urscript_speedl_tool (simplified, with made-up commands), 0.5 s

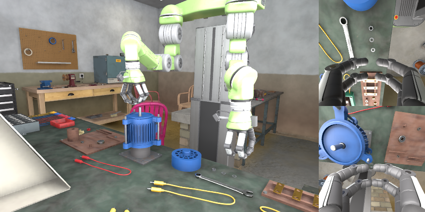R -103 155 883, 5 100 7, -84 0 54, 8, tips 18 -13 131, 18 11 130, -18 6 130, -18 -6 130. L 263 278 621, 6 100 -6, 67 1 75, 15, tips 18 16 131, 18 -15 131, -18 -16 131, -18 15 130. Base. Camera 356, 0 18 98, 100 -1 0

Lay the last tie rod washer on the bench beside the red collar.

right: speedl(in_tool([-0.056, 0.205, 0.014, 0.02, 0.01, 0.31]), a=5)
right: rq_move(255)
right: set_thumb([0.000, 0.000, 0.000])
right: set_index([0.000, 0.000, 0.000])
right: set_middle([0.000, 0.000, 0.000])
right: set_ring([0.000, 0.000, 0.000])
left: speedl(in_tool([0.043, -0.054, -0.206, 0.02, 0.03, 0.23]), a=5)
left: rq_move(224)
left: set_thumb([0.000, 0.000, 0.000])
left: set_index([0.000, 0.000, 0.000])
left: set_middle([0.000, 0.000, 0.000])
left: set_ring([0.000, 0.000, 0.000])
set_base([0.000, 0.000, 0.000])
